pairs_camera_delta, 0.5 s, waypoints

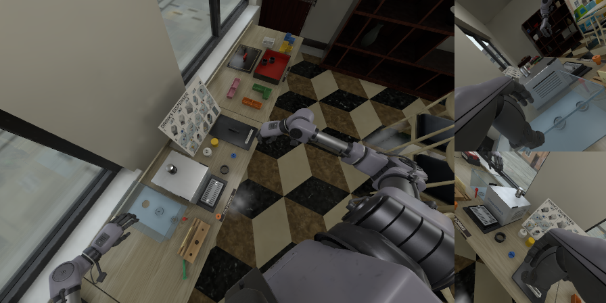R 190 -52 777, 0 39 92, -98 -17 7, 16, tips 15 31 125, 22 62 125, 5 62 125, -11 40 66, -27 37 59. L -437 344 690, 13 10 99, -44 90 -3, 60, tips 15 -10 125, 24 -83 125, 5 -87 125, -14 -88 122, -36 -84 109. Base. Camera 942, 0 -39 -92

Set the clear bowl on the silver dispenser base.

R: position x=+0 y=+0 z=+0 grip=+1 thumb thumb_x=+0 thumb_y=+0 thumb_z=+0 index index_x=+0 index_y=+0 index_z=+0 middle middle_x=+0 middle_y=+0 middle_z=+0 ring ring_x=+0 ring_y=+0 ring_z=+0 little little_x=+0 little_y=+0 little_z=+0 | L: position x=-7 y=+12 z=+7 rotation rx=+1.2 ry=+0.9 rz=+1.3 grip=-8 thumb thumb_x=+0 thumb_y=-5 thumb_z=-1 index index_x=+0 index_y=+6 index_z=+0 middle middle_x=+0 middle_y=+7 middle_z=+0 ring ring_x=+0 ring_y=+8 ring_z=+0 little little_x=+1 little_y=+4 little_z=+0 | base forward=+0 left=+0 turn_left=+0.0
